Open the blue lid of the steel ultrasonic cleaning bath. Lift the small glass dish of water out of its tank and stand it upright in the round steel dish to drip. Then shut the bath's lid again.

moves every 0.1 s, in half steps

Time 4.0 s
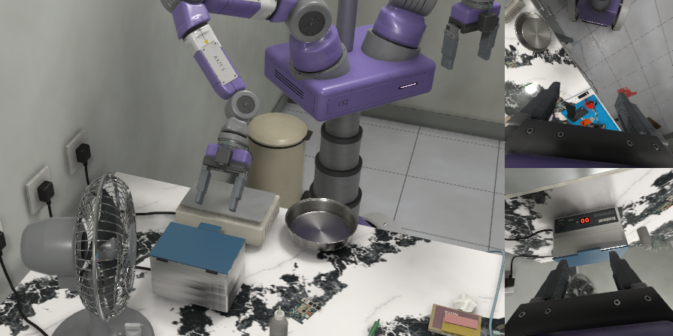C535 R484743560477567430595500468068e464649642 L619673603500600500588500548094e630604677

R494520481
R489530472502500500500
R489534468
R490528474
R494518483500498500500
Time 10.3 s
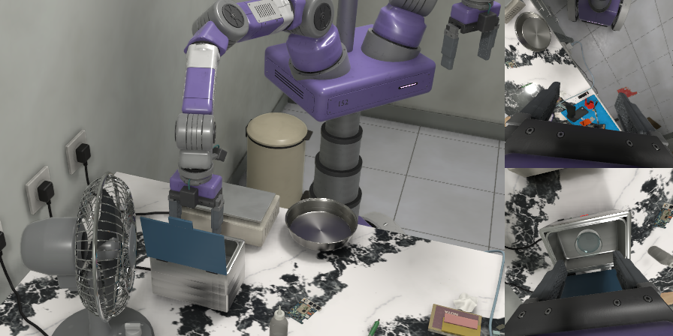C535 R476741536499600496595500469079e486658610 L619673603500600500588500548094e630604677

R501550506509498496500
R501532504508498498500
hold
R500504500
R498500500
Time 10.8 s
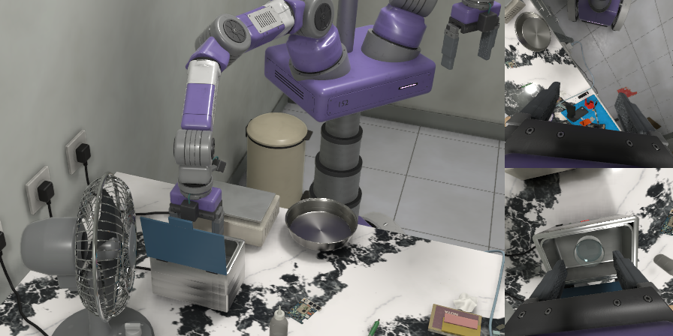C535 R476747537500600500595500470079e487665607 L619673603500600500588500548094e630604677

hold
R500502500
R502516500
R502532502
R500546500
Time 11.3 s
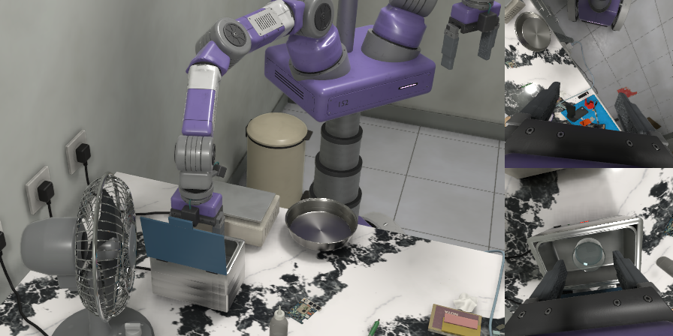C535 R476751537500600500595500470079e487667607 L619673603500600500588500548094e630604677

R500554500
R500550500
R500536500
R502518500
hold
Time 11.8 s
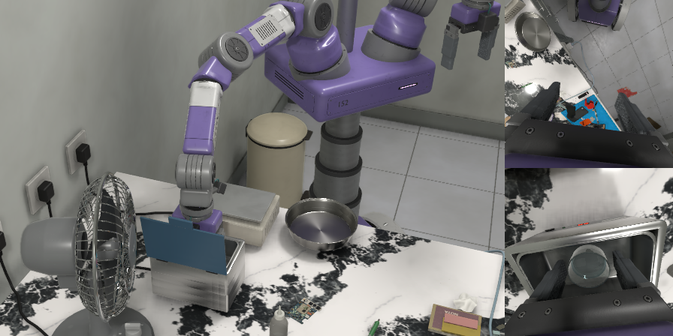C535 R476761537500600500595500470079e489674605 L619673603500600500588500548094e630604677

R500500500
R498500500500500500478
hold
R500500500
hold
hold
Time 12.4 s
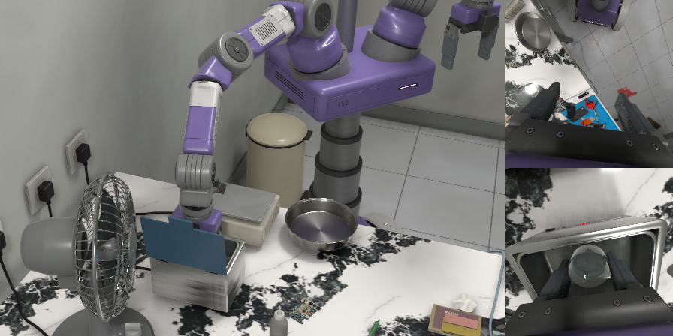C535 R476761537500600500595500470061e489675605 L619673603500600500588500548094e630604677

hold
R500498500
R500490500
R500476500
R500460500
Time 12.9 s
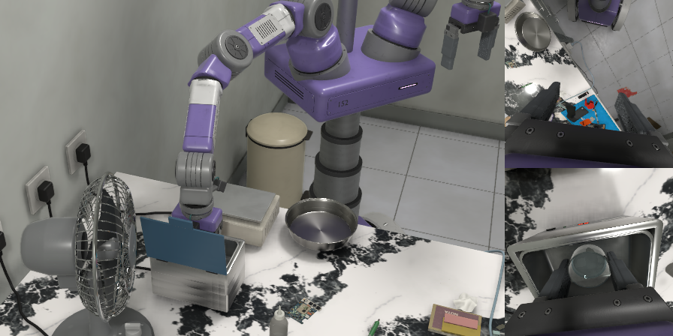C535 R476759537500600500595500470061e488673606 L619673603500600500588500548094e630604677

R500446500
R500442500
R500446500
R500458500
R500472500
